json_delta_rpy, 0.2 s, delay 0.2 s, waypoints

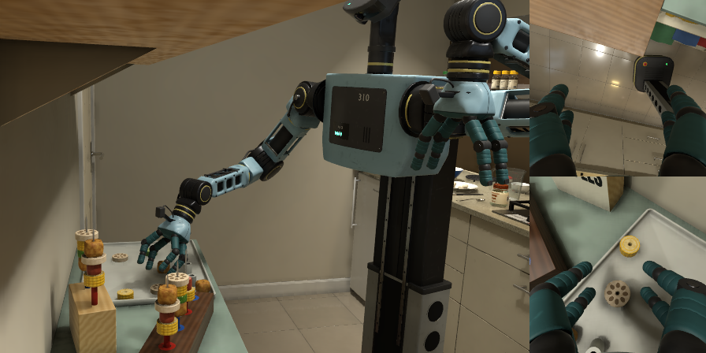R 523 -241 79, 58 27 -77, 42 -91 0, 58, tips 19 -37 131, 19 37 131, -19 37 131, -19 -37 131. L 272 434 427, 0 0 -100, 0 -100 0, 112, tips 19 66 131, 19 -66 131, -19 -66 131, -19 66 131. Base. Camera 937 972 548, -50 -85 -18, -86 50 4

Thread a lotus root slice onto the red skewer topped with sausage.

{"right": {"position": {"x": -0.5, "y": 0.3, "z": -44.5}, "thumb": {"thumb_x": 0.0, "thumb_y": 0.2, "thumb_z": -0.3}, "index": {"index_x": 0.0, "index_y": 0.2, "index_z": 0.0}, "middle": {"middle_x": 0.0, "middle_y": -0.1, "middle_z": 0.1}, "ring": {"ring_x": 0.0, "ring_y": 0.2, "ring_z": -0.7}}, "left": {"position": {"x": 0.4, "y": 0.7, "z": -0.3}, "rotation": {"roll": 0.2, "pitch": 0.0, "yaw": 0.0}}, "base": {"forward": -0.4, "left": -0.4, "turn_left": 0.1}}
